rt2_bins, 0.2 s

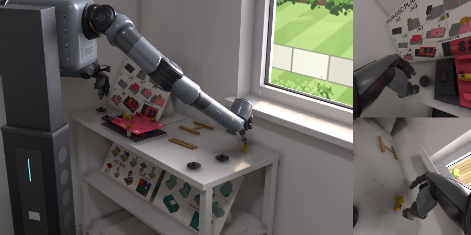R 358 -660 75, 29 -17 -94, 93 29 23, 40, tips 16 8 123, 27 84 125, 6 44 75, -13 40 67. L 470 33 139, 0 0 -100, -99 -11 0, 28, tips 17 -25 123, 26 -69 124, 6 -70 125, -13 -41 66. Base. Camera -1542 -1036 849, 89 31 -34, 33 -94 0

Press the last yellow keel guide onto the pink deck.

0 133 126 112 135 139 128 149 128 128 128 128 128 128 128 128 128 128 128 128 128 128 128 128 128 128 180 128 128 128 128 128 128 128 128 128 128 128 128 128 128 128
